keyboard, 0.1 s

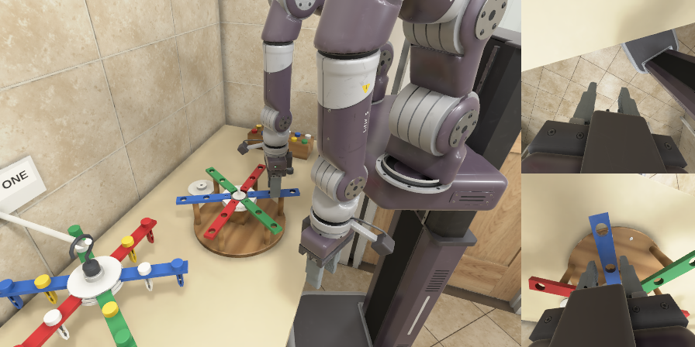R 44 542 720, 1 100 0, 11 0 -99, 38. L 119 479 373, 1 100 1, 72 -1 70, 38. Base. Camera 1465, 0 56 83, 100 -1 0

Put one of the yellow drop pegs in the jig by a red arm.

R> d5 r4 w19 e6
